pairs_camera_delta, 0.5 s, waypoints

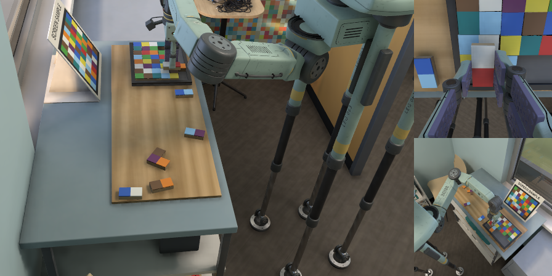R -114 -253 1474, -9 75 66, -14 -66 74, 27. Base. Camera 879, 9 -74 -66

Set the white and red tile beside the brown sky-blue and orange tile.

position x=+14 y=-37 z=+60 rotation rx=+0.5 ry=-0.5 rz=-0.9 grip=-10
